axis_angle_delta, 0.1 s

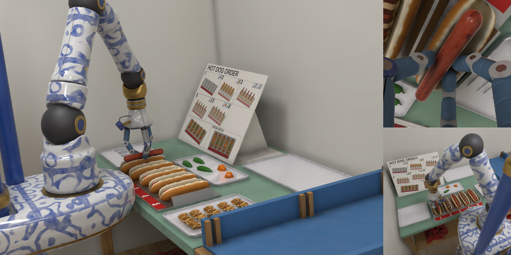R 355 259 56, 0 -1 -100, -1 100 -1, 17, tips 0 -22 145, 11 9 143, -11 9 143. Base. Camera -301 -1544 609, 41 88 -24, 89 -44 -9

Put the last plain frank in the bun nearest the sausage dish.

position: 0.0 0.0 -0.1; rotation: 0.53 -0.82 0.21 0.1; gripper: 0.3; thumb: 0.0 0.1 0.0; index: 0.0 -0.1 0.0; middle: 0.0 -0.1 0.0
base: 0.0 0.0 0.0
